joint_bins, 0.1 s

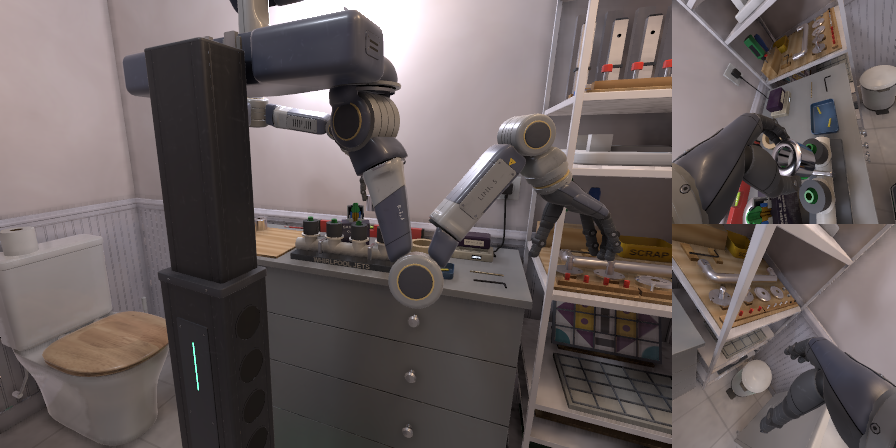R joints 103 29 -30 118 22 -105 1, 209 -566 188, 0 1 -100, 50 -87 -1, 96, tips 15 -12 123, 21 106 124, 4 106 125, -13 107 122, -28 104 102. L joints 15 101 -98 97 80 -48 35, 446 -91 222, 0 0 -100, -58 81 0, 52, tips 15 -10 124, 24 -77 125, 6 -78 126, -10 -42 56, -22 -42 51. Torso joints 681. Base. Camera -524 -485 388, 85 47 -24, 48 -88 -1

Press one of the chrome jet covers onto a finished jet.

128 128 128 128 128 128 128 255 128 128 128 128 128 128 128 128 128 128 128 128 128 128 128 122 123 126 123 124 130 127 99 128 128 128 128 128 128 128 128 128 128 128 128 128 128 128 128 128 128 128
